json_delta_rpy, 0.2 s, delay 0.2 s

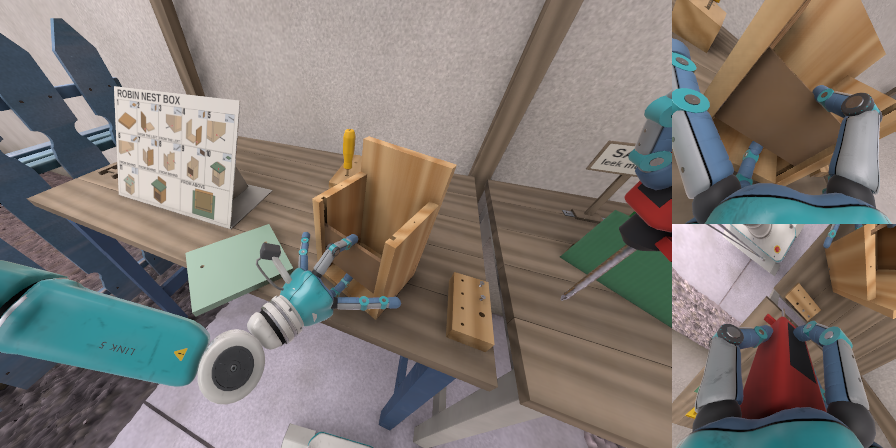R 328 -189 1171, -1 2 -100, 99 -17 -1, 34, tips 0 -25 122, 22 0 122, 0 23 122, -25 0 122. L 401 45 943, 85 -53 0, 0 0 100, 78, tips 0 47 122, 98 0 106, 0 -44 123, -98 0 107. Base. Head 12 42. Camera 158 18 1244, 73 16 -67, 21 -98 0

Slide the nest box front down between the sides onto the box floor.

{"right": {"grip": 0.15}, "left": {"position": {"x": 0.1, "y": -0.3, "z": -1.1}, "grip": 0.50}}
